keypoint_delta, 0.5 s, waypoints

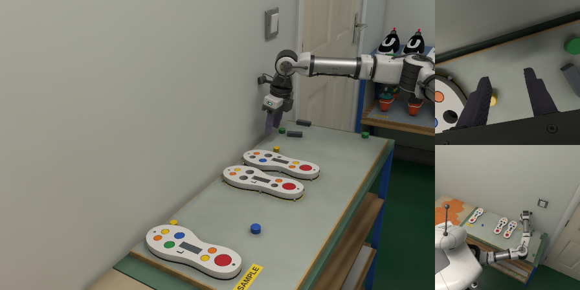R 151 540 1217, -17 98 13, 61 0 80, 41. Base. Camera 623, -2 44 90, 100 5 0

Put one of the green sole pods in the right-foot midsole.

R556513580483494519489494514 B500500500
